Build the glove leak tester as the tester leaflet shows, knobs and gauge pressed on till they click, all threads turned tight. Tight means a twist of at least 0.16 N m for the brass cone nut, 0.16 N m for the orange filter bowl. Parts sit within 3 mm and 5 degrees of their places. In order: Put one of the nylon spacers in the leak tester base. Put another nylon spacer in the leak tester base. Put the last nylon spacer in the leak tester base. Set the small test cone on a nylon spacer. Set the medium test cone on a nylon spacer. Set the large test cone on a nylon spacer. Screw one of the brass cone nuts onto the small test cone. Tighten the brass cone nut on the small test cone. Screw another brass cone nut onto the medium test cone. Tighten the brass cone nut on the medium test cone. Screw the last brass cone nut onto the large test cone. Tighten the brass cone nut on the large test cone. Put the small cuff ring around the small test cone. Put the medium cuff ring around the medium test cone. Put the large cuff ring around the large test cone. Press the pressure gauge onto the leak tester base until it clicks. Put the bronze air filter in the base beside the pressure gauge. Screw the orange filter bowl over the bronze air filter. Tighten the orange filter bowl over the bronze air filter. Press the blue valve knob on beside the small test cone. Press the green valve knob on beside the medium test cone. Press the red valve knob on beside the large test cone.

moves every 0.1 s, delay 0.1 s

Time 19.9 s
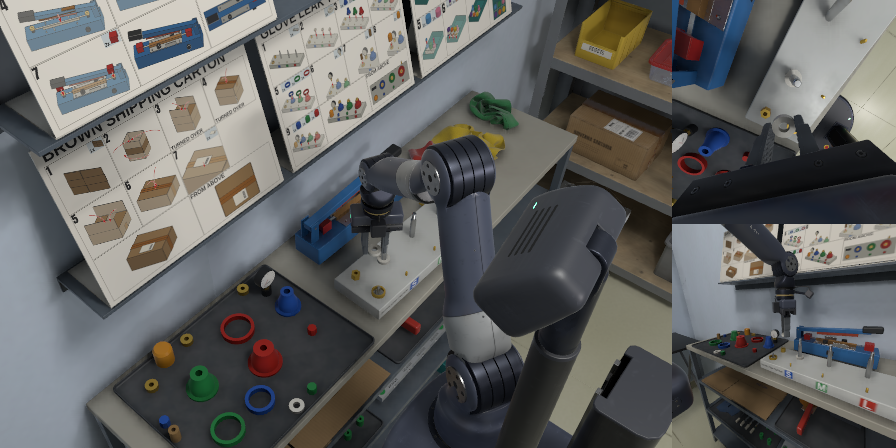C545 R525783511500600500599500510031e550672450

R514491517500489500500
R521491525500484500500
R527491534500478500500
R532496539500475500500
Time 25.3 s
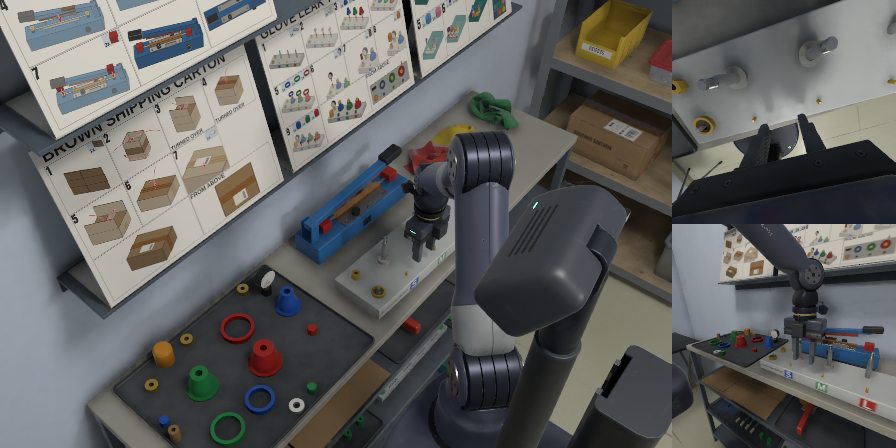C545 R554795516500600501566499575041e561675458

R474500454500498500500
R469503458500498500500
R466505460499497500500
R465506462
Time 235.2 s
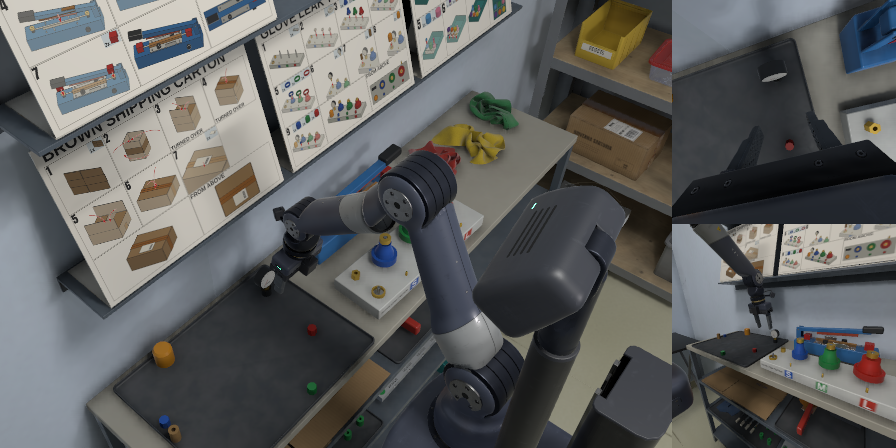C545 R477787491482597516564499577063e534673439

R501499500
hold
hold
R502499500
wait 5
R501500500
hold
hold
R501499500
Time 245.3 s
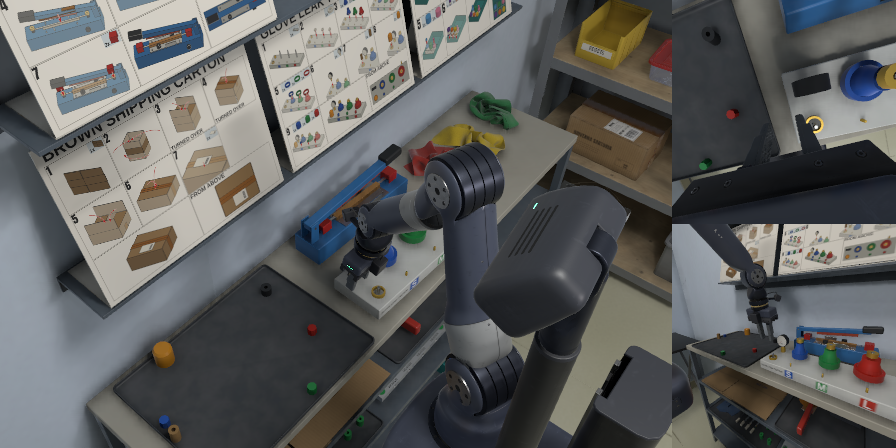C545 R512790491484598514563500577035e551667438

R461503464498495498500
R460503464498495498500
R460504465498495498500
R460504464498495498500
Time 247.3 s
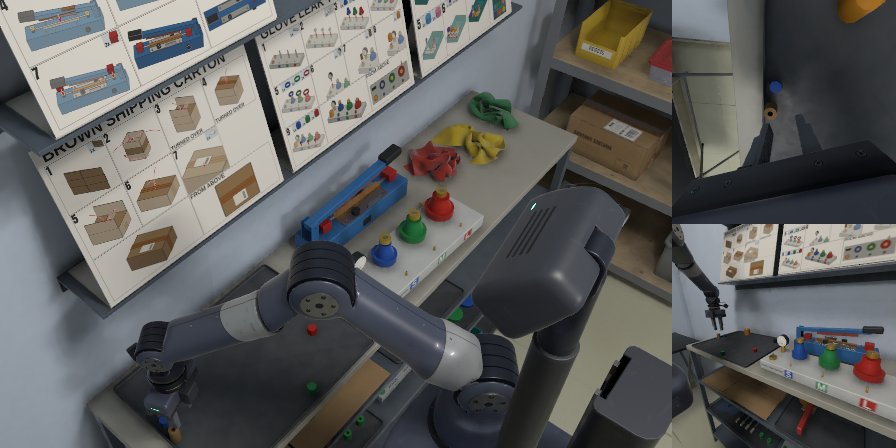C545 R426799413500600501531499595035e498693411

R494499494
hold
hold
R501499500
hold
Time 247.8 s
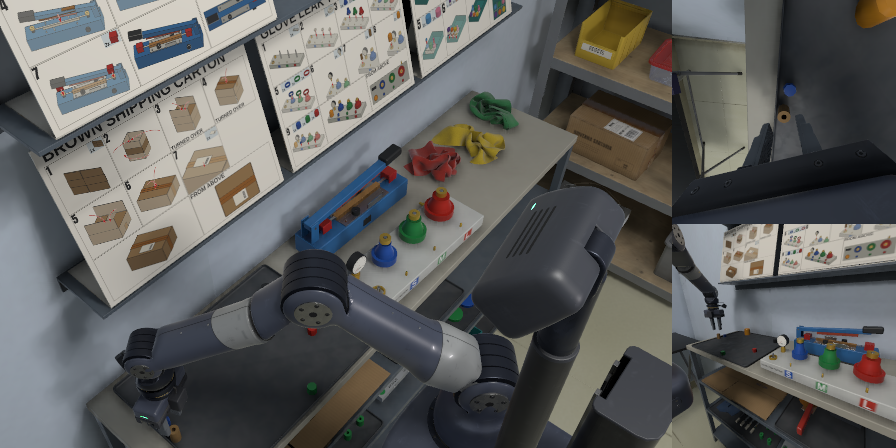C545 R423799411500600500530500596035e496696410

hold
hold
R502499501
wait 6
R501507500
R501515500
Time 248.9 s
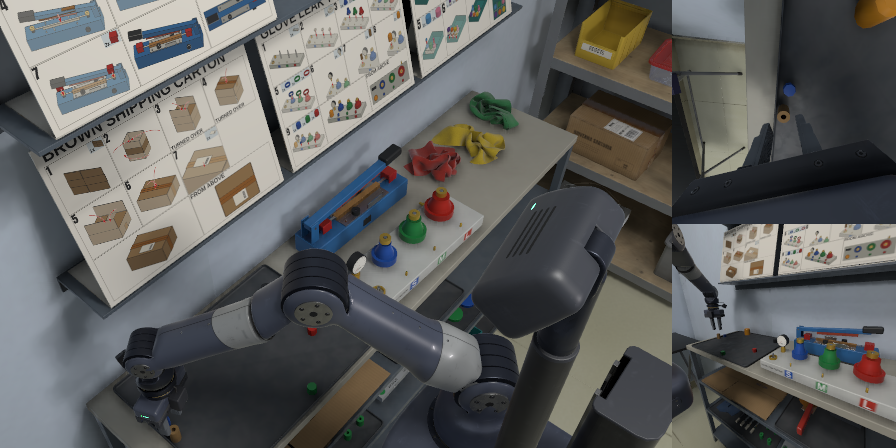C545 R423799411500600500530500596035e496696410

R501520500
R501519500
R502518500
R501513500
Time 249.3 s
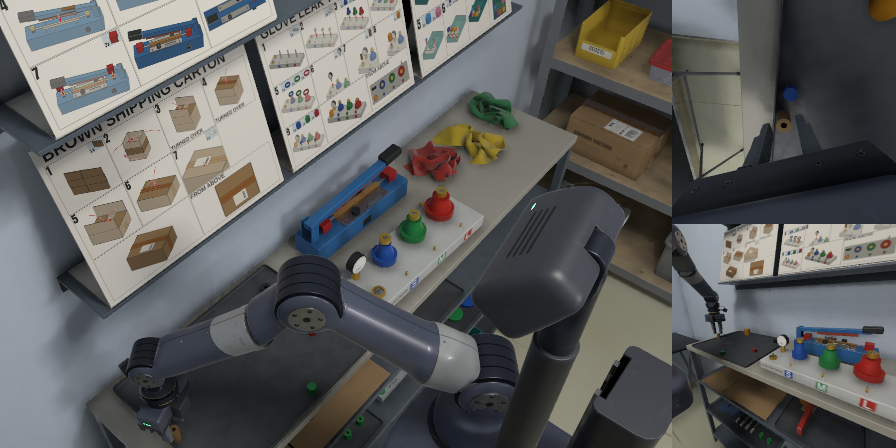C545 R423807411500600500530500596035e493700410

R501507500
hold
hold
R501499500500500500475
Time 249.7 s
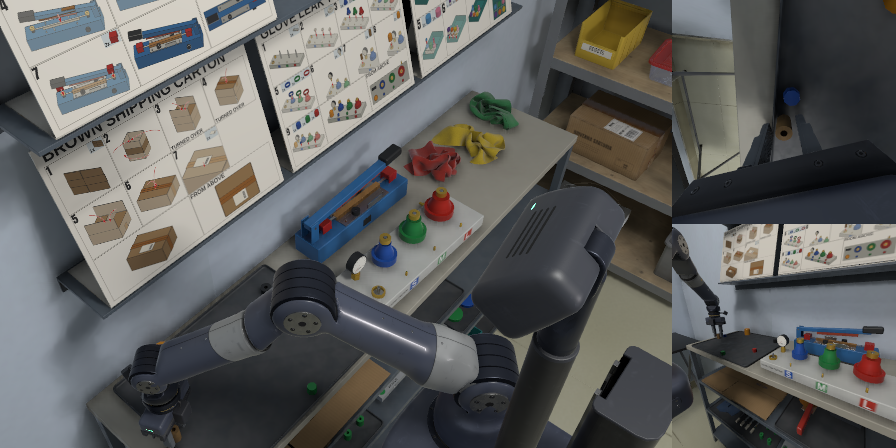C545 R423811411500600500530500596035e492702410

hold
hold
hold
hold
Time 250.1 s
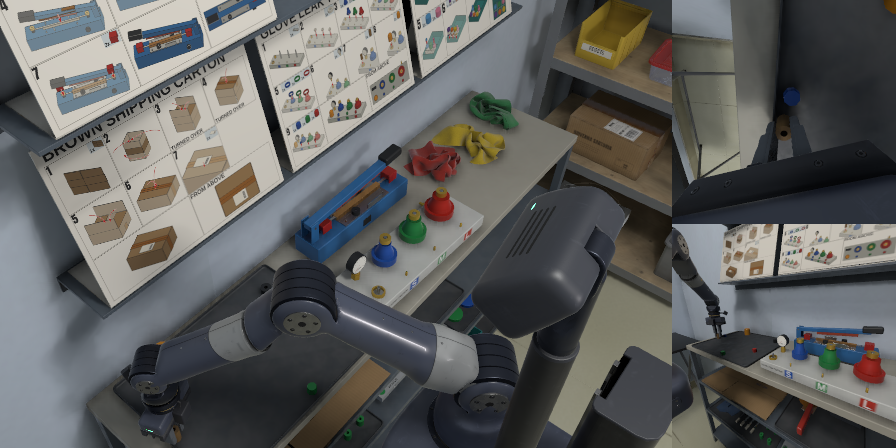C545 R423811411500600500530500596019e491702410

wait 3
R505494503
R510490507
R520489516500502500500
R530492524500504500500
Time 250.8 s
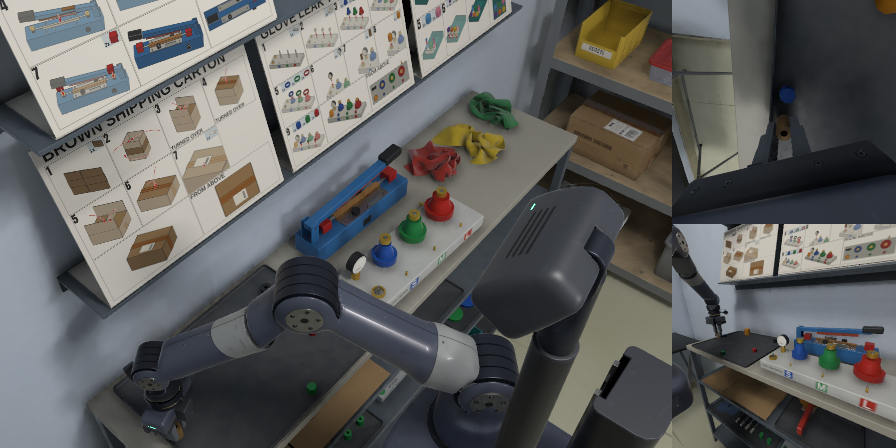C545 R425809412500600500529500596018e493700411

R536492529500504500500
R540492531500504500500
R541492531500504500500
R540492532500505500500
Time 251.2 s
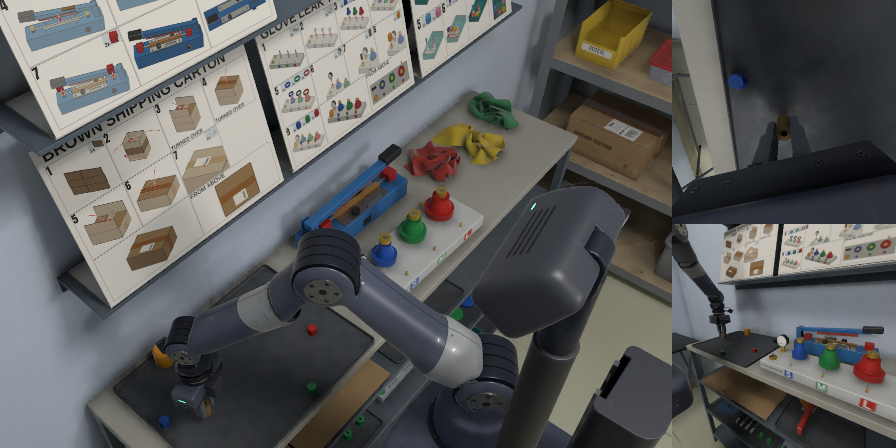C545 R439806424500600500535500594018e501690417

R540492532500505499500
R540492531501504499500
R540492532501504500500
R540492532500505500500
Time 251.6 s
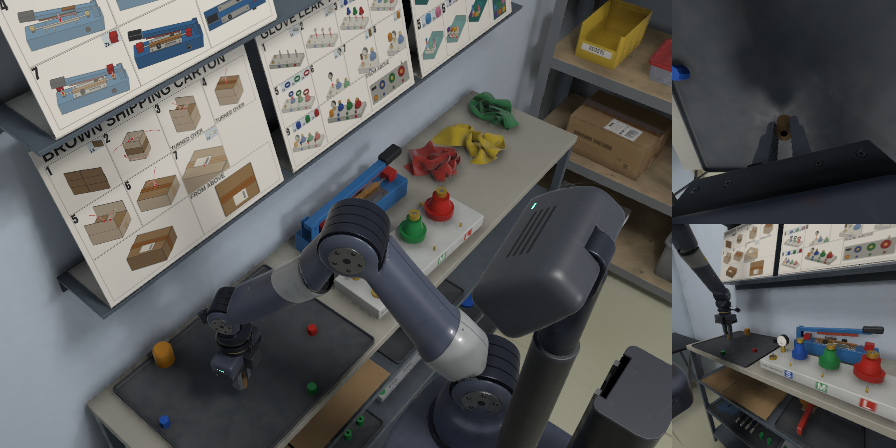C545 R457803438500600500541500591018e512682424

R540492532500505500500
R540492532500504500500
R541492532500504499500
R540493532501505499500
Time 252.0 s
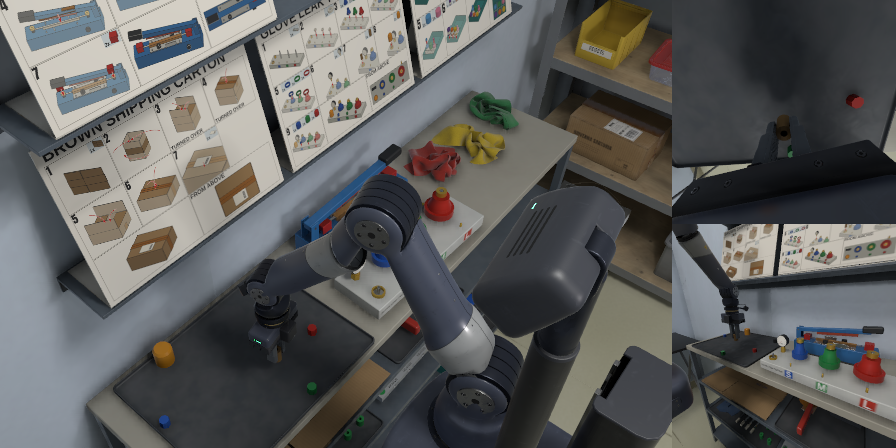C545 R474800453499600500547501588018e523676430

R540493532501505499500
R540492532500504500500
R539492531500504500500
R540493532500505499500
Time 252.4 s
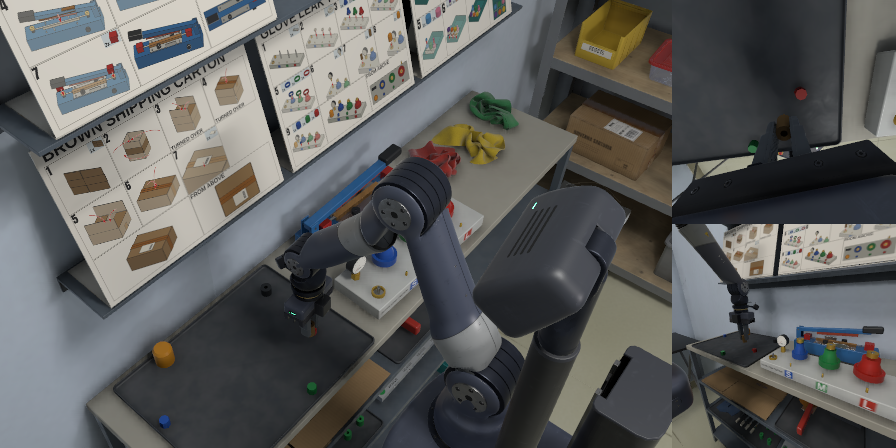C545 R491797467500600500553501585018e533672435

R540493532500505499500
R539493532501504500500
R539493532501504500500
R538492531500504499500
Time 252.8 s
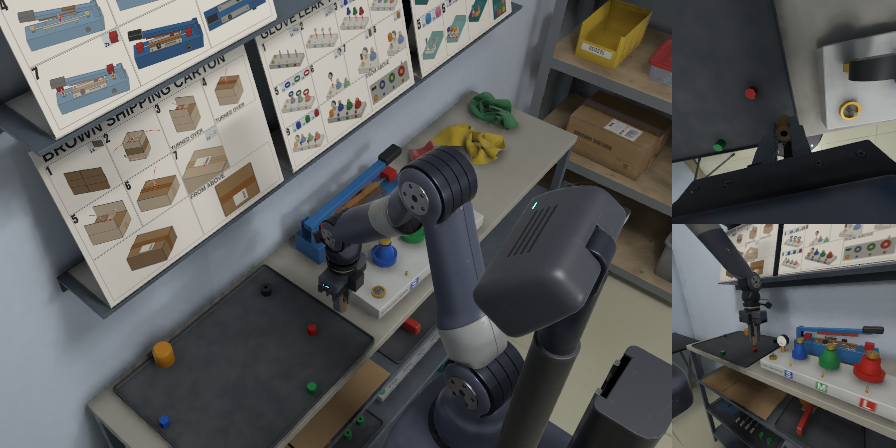C545 R506794479500600499559501581018e542670440

R536493529500504499500
R532494526501504499500
R523496519
R514497512500502500500
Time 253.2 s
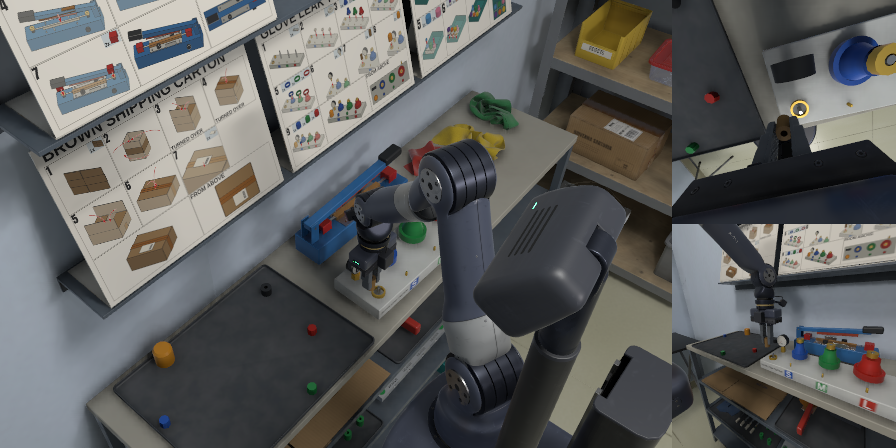C545 R524791494500600500564500577018e550670444

R507498506500501500500
hold
hold
hold
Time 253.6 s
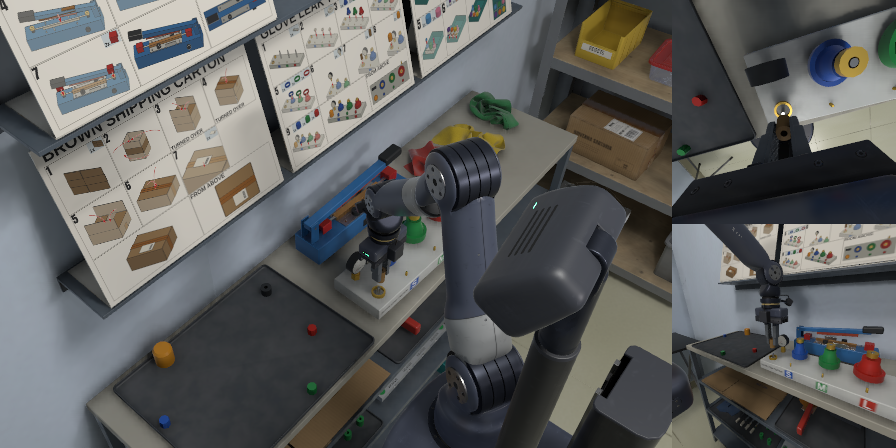C545 R528790497500600500565500576018e551670445

hold
hold
R499500500
hold
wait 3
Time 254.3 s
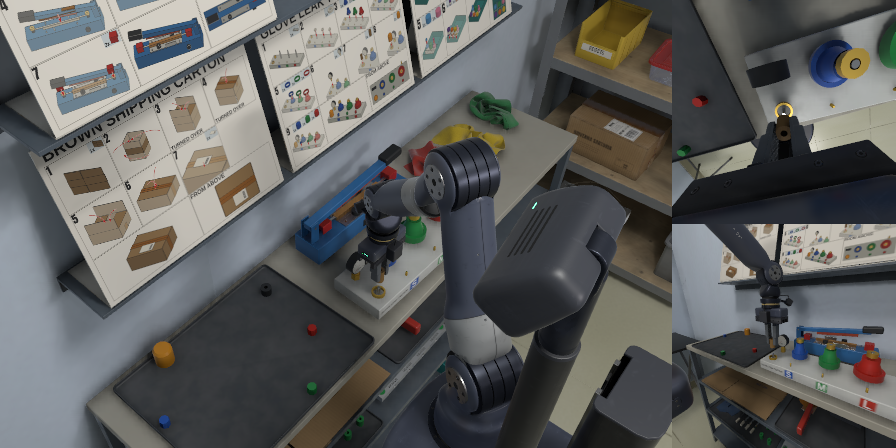C545 R527790497500600500565500576018e551670445

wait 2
R500506499
R501512499
R501513499
R501511499
R500509500
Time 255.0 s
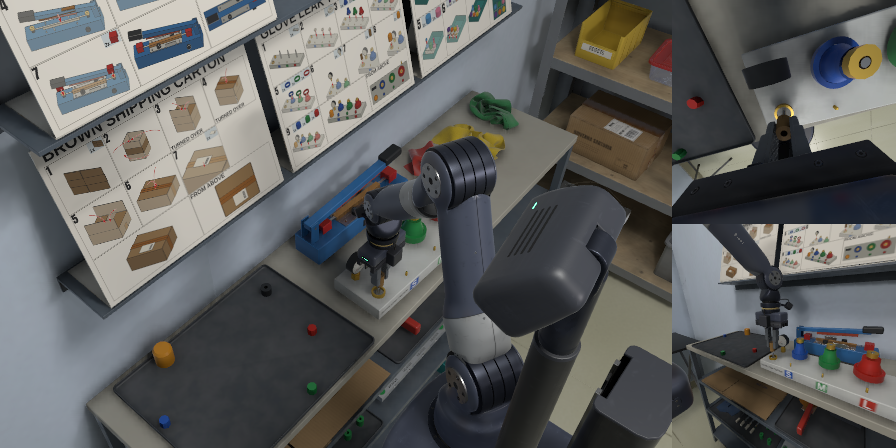C545 R527794497500600500565500576018e550671448

R500507500
R500506500
R501506499
R501507499
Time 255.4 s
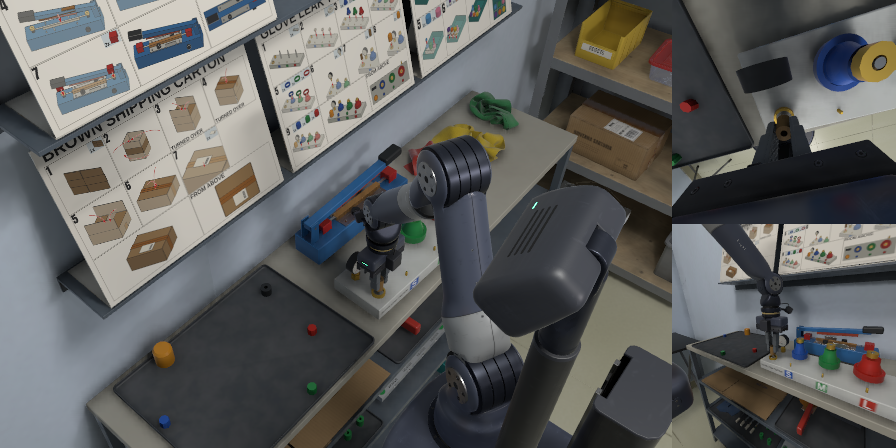C545 R527798497500600500565500576018e549673450

R501507500
R500506500
R500505499
R500503499
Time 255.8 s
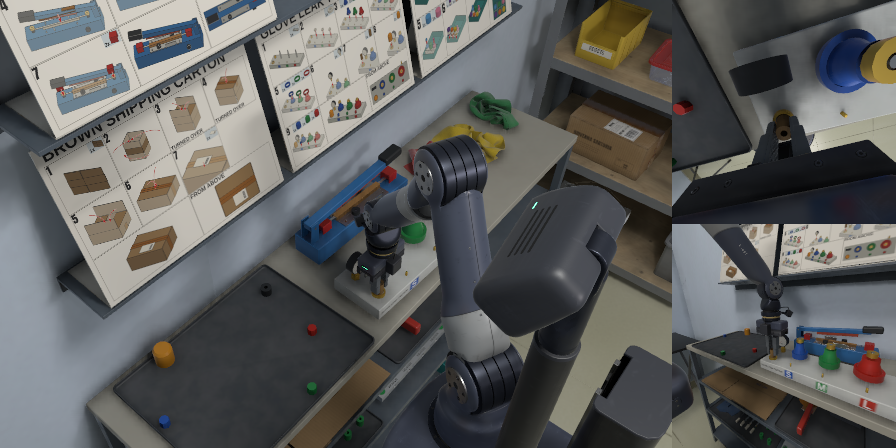C545 R527801497500600500565500576018e548674452

hold
hold
R501500500500500500514
hold
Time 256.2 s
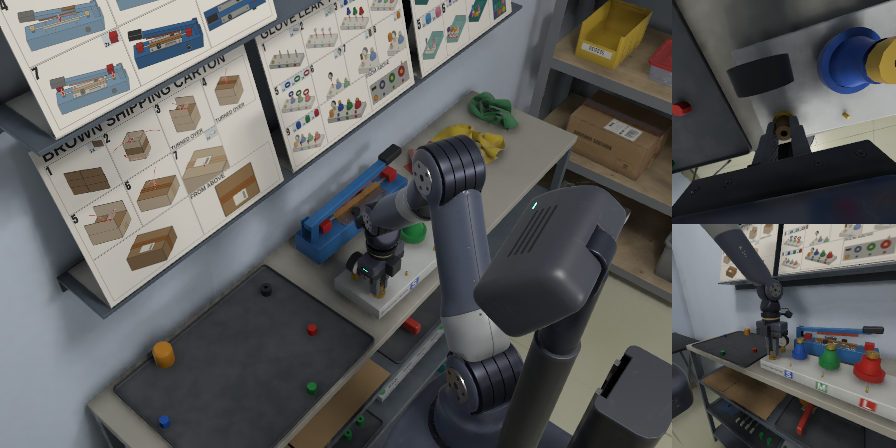C545 R527802497500600500565500576018e548674453

hold
hold
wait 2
R500491499
R498483498
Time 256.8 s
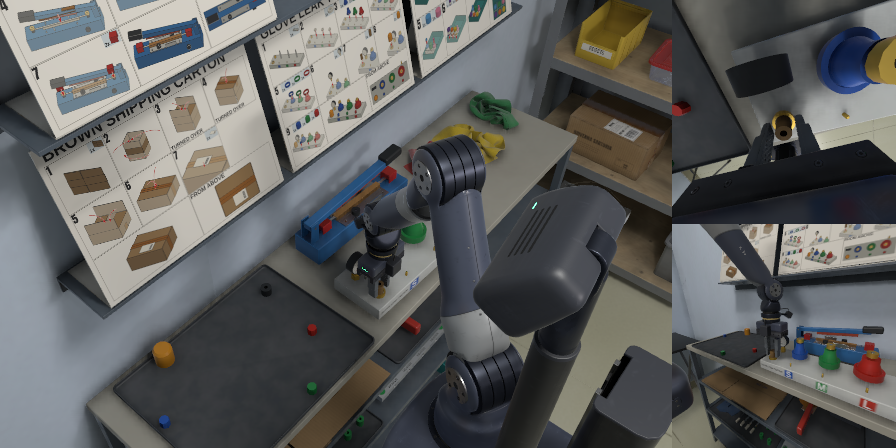C545 R527802497500600500565500576032e548675453

R491482494501500501500
R483486488501499502522
R471487481502498503500
R462489475503497503500
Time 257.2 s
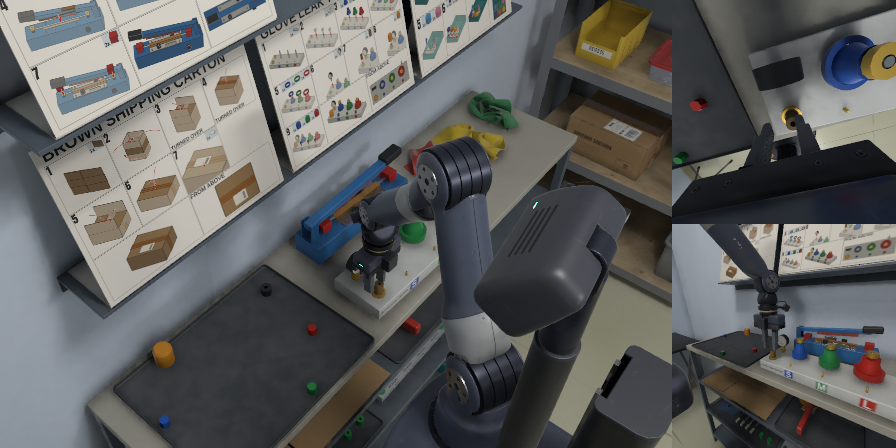C545 R523795495499600501565500576033e548671447

R457493474503497503500
R454497475503498504500
R454501477502498504500
R453503477502497504500
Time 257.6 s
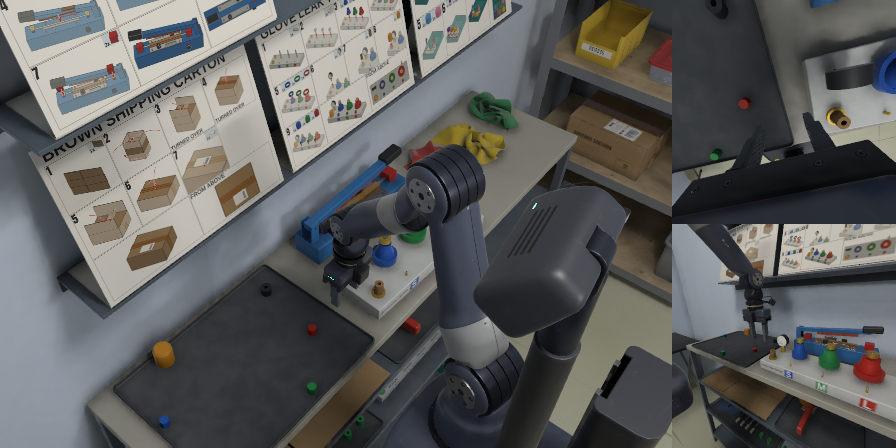C545 R505792484494600506562499579054e543669439

R454504477503497504500
R454503477503497505500
R454503478502497505500
R453503479502498504500
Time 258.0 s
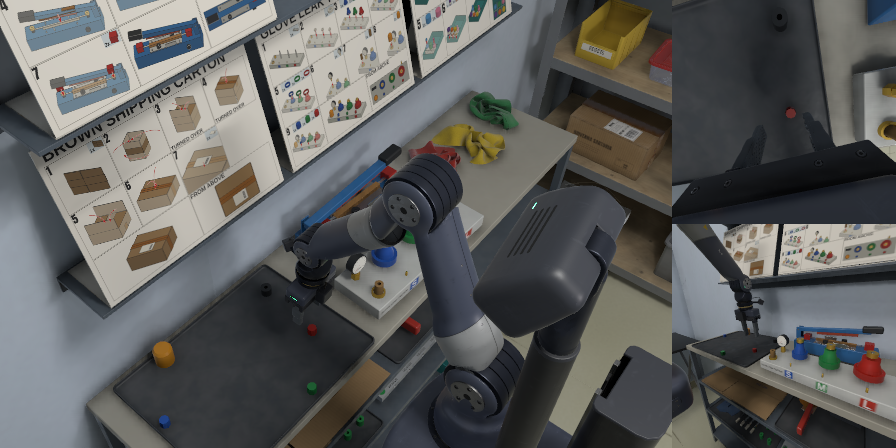C545 R484794473488599509558499581054e534671434

R452503480502498504500
R451502481502497505500
R450501484502497505500
R449500487502498504500
